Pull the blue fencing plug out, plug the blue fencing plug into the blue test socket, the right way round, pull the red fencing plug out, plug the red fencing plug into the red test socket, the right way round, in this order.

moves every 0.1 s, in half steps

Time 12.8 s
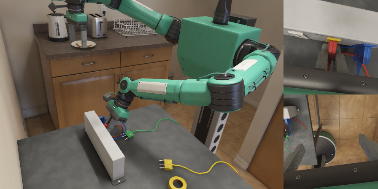C531 R435576481501600501438500579110e464534568 L474649420458587474448500585011e569572383

L515498506
L521498511
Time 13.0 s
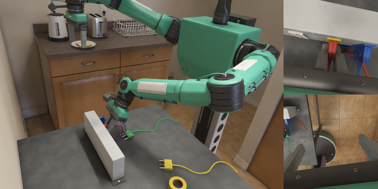C531 R434576481501600501438500579110e464534568 L474649420457587474448500585011e569572383

L528498516
L544494522
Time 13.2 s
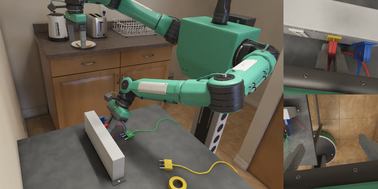C531 R434576481501600501438500579110e464534568 L475649421457586473448500585011e569572383

L554486519
L548466486
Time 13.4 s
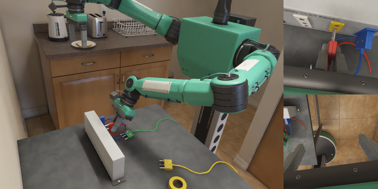C531 R435576481500600501438500578110e464534568 L481648424457587474448500585011e572571381

L542456453
L545468427
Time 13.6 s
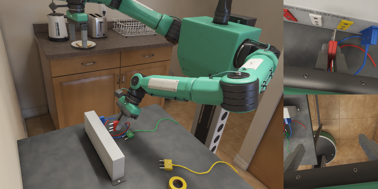C531 R435576481501600501438500579110e464534568 L486643419457587474448500585011e577568377

L551492418
L548516423
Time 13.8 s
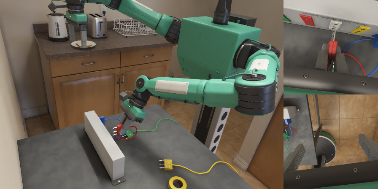C531 R435576481501600501438500579110e464534568 L491642410458587474448500585011e586567372

L540532439
L520532456
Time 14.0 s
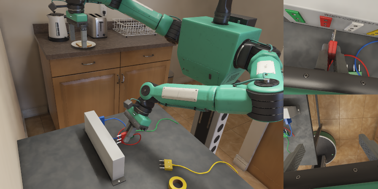C531 R435576481501600501438500579110e464534568 L494645404458587474448500585011e592568368

L502522472e504510497
L496512487e496504500
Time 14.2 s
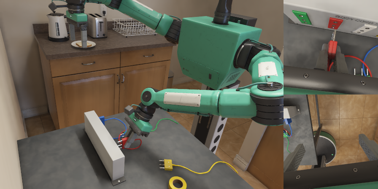C531 R435576481501600501438500579110e464534568 L495648400458587474448500585011e593569368

Le496502501
hold
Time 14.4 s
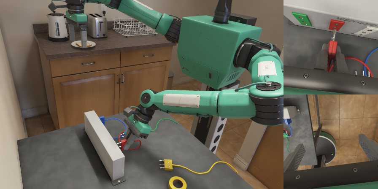C531 R435576481501600501438500579110e464533568 L495649399458587474448500585011e593570368

hold
hold
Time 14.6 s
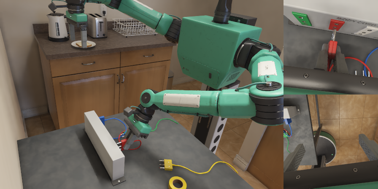C531 R435576481501600501438500578110e464533568 L495649399458587474448500585011e593570368

hold
L502498502
hold
